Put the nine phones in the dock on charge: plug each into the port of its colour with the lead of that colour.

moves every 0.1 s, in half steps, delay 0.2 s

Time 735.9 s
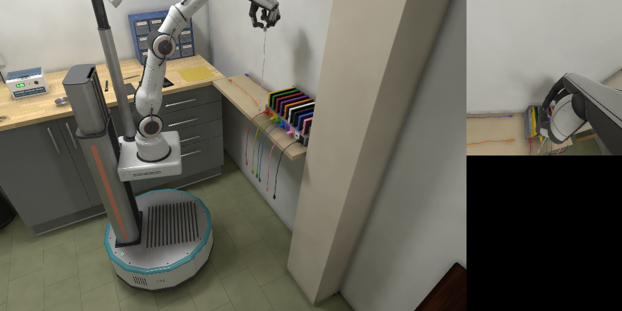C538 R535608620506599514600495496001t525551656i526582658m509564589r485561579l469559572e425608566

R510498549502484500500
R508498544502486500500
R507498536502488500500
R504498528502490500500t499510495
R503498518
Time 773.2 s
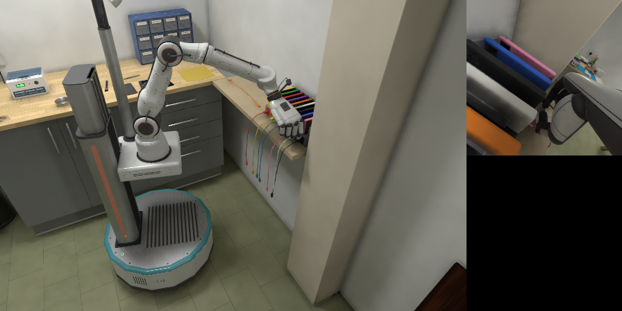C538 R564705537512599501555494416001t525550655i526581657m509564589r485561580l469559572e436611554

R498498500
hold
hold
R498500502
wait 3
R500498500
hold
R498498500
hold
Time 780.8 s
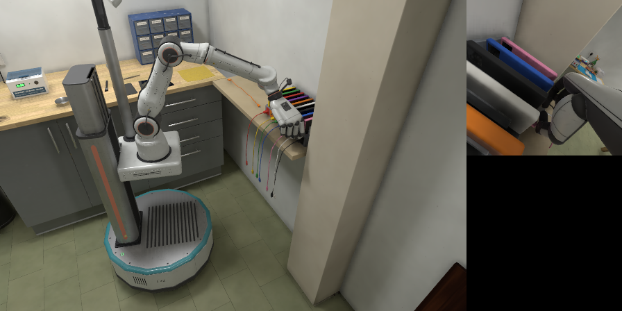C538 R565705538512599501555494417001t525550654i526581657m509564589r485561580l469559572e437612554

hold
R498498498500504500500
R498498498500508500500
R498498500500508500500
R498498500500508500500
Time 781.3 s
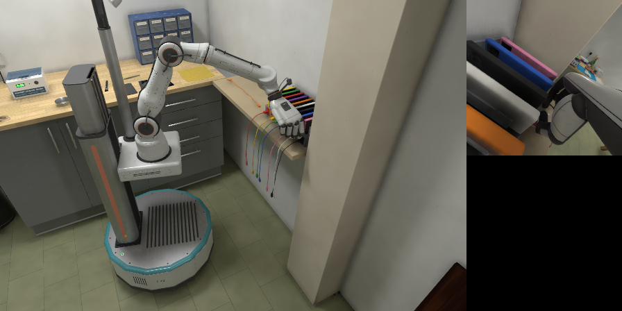C538 R564705538512599501553494416001t525550654i526581657m509564589r485561580l469559572e437612555

R496498500500510500500
R496498500500510500500
R498498500
hold
hold
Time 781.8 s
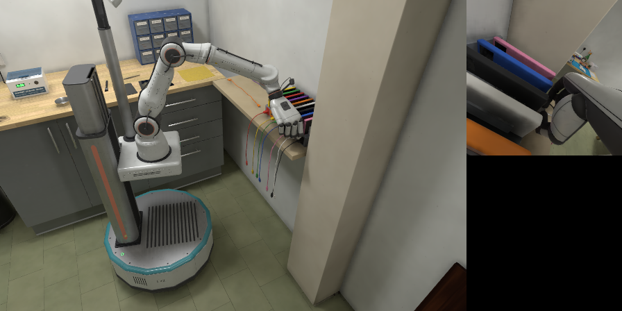C538 R564705538513599500546494411001t524550654i526581657m509564589r485561580l469559572e438613555

hold
hold
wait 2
R500498498
hold
R500498500
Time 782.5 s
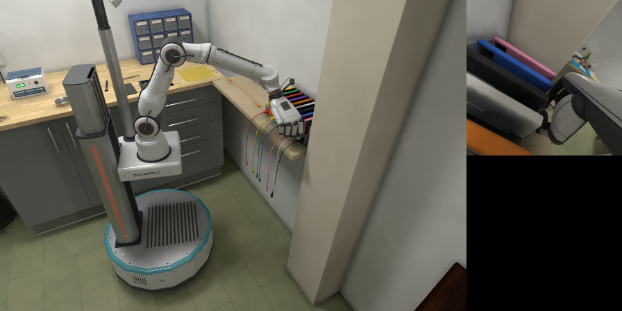C538 R564705538512599500546494411001t524550654i526581657m509564589r485561580l469559572e439613555

Rt502507497i501492495
hold
hold
hold
R496498498
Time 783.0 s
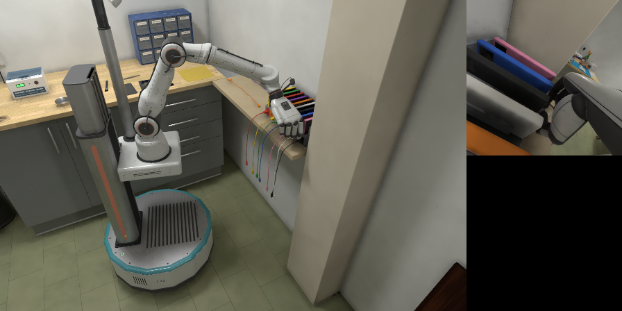C538 R565705538512599500546494411001t524550655i526581657m509564589r485561580l469559572e439613555

hold
hold
hold
R498498500500504500500
R498498500500506500500
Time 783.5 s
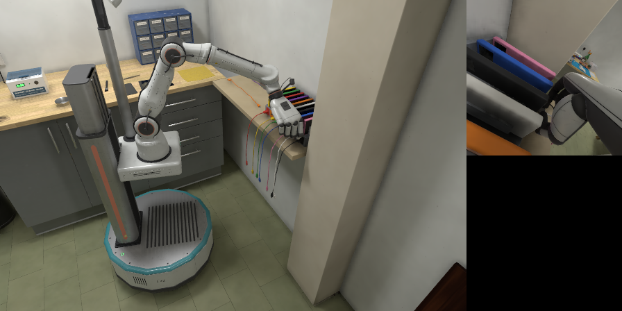C538 R564705537512599500546494411001t525550655i526581656m509564589r485561580l469559572e439613555

R498498500500506500500
R498498498500506500500
hold
hold
R498498500
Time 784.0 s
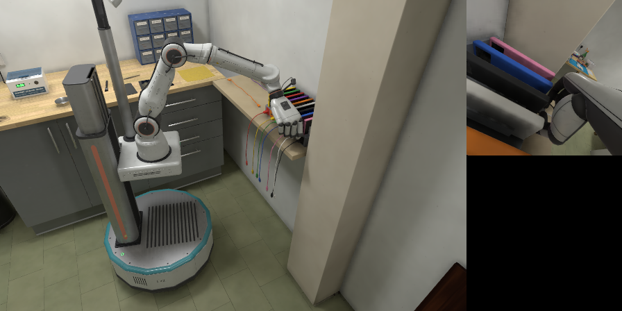C538 R564705537512599500542494409001t525549655i526581656m509564589r485561580l469559572e440613556

hold
hold
hold
hold
R500498500
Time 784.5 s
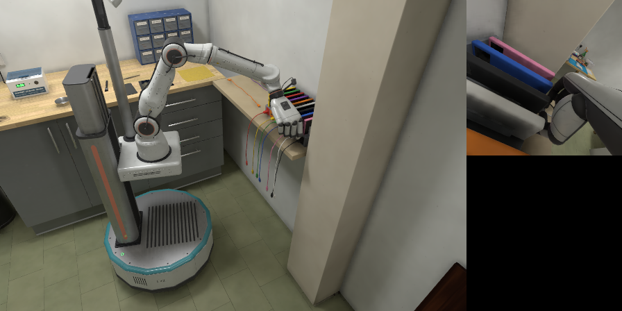C538 R564705538512599499542494409001t525549655i526581656m509564589r485561580l469559572e440613556

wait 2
R498498498
hold
R496498498
hold
R494498500
hold
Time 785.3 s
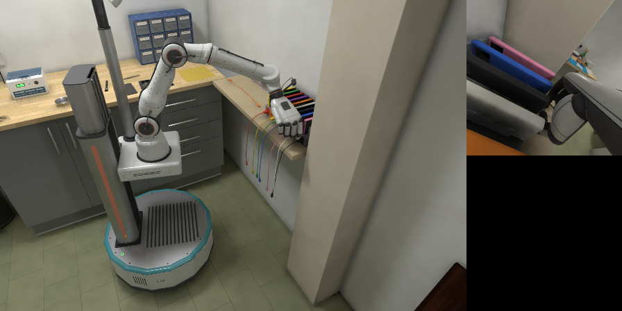C538 R564705537512599499542494409001t525549655i526581656m509564589r485561580l469559572e440613556

R498498502
hold
R500498500
R500498500
hold
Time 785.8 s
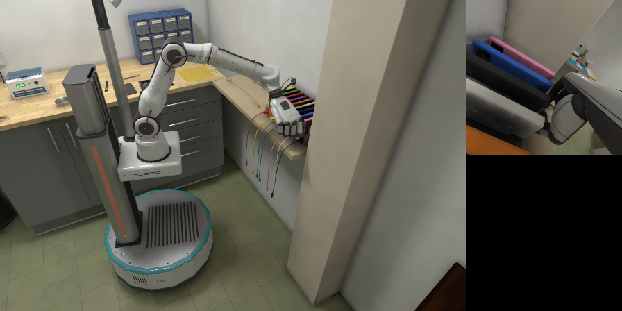C538 R564705538512599499542494409001t525549655i526581656m509564589r485561580l469559572e440613556

R500500500
hold
R500498500
hold
hold
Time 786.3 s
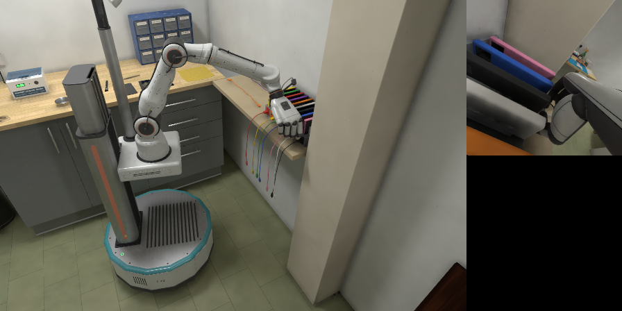C538 R564705538512599499542494409001t525549655i526581656m509564589r485561580l469559572e440613556

R498498500
R496498498
hold
R496498498
R496498498
R496498500
R496498500
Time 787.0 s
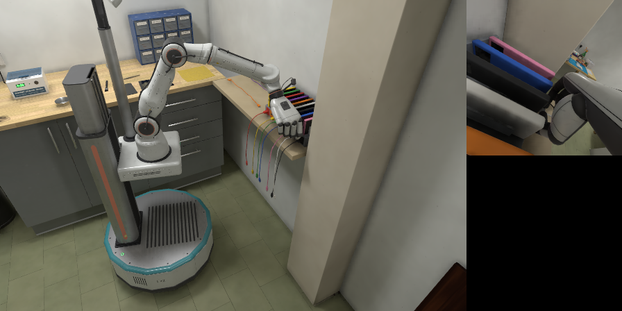C538 R564705538512599499542494409001t525549655i526581656m509564589r485561580l469559572e440613556

hold
R498498500
R500498502
hold
R500498500
hold
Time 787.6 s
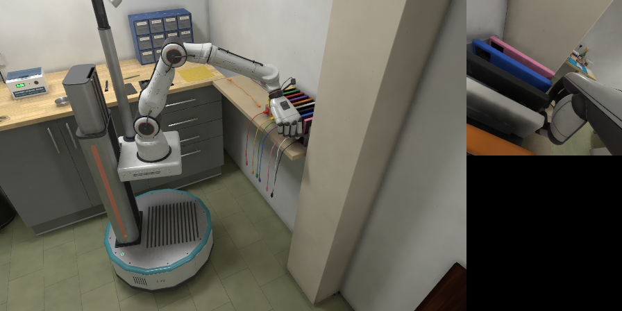C538 R564705538512599499542494409001t525549655i526581656m509564589r485561580l469559572e440613556

R500498500
hold
Rt500509496i501493497
hold
hold
hold
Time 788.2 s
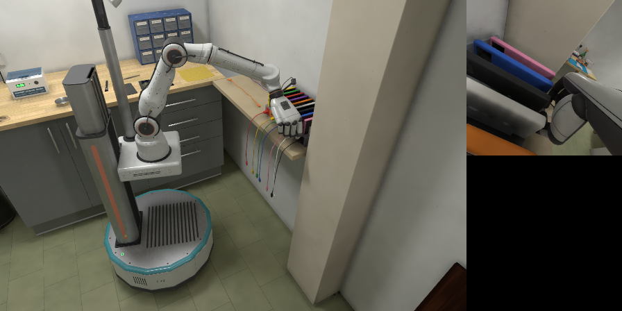C538 R564705538512599499542494409001t525550655i526581656m509564589r485561580l469559572e440613556

hold
R500498500
hold
hold
hold
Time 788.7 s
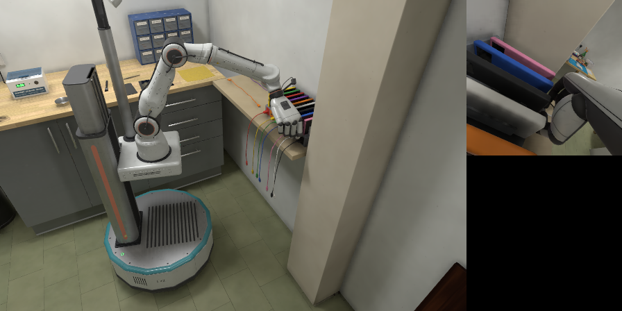C538 R564705538512599499542494409001t524550655i526581657m509564589r485561580l469559572e440613556

hold
R498498498
hold
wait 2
R498498498
hold
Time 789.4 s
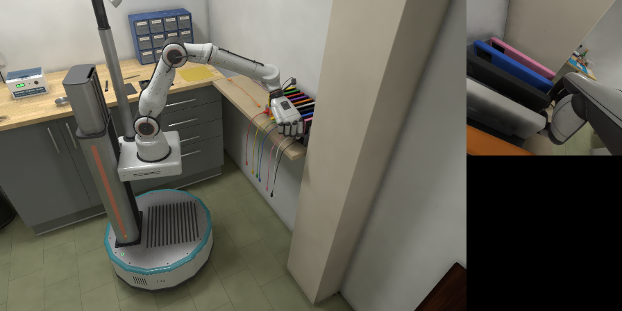C538 R564705538512599499542494409001t524550655i526581657m509564589r485561580l469559572e440613556

hold
hold
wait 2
R500498498
hold
hold
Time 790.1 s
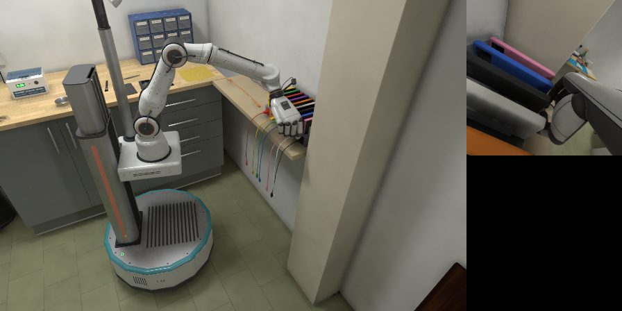C538 R564705538512599499542494409001t524550655i526581657m509564589r485561580l469559572e440613556

hold
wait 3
R496498498
hold
R496498496
R496498498
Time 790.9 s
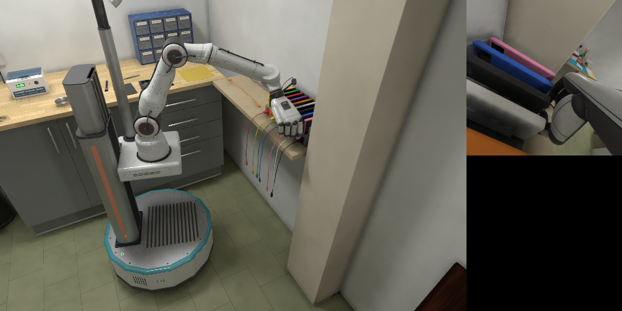C538 R564705538512599499542494409001t524550655i526581657m509564589r485561580l469559572e440613556

hold
R498500500
hold
R500500500
R500498502
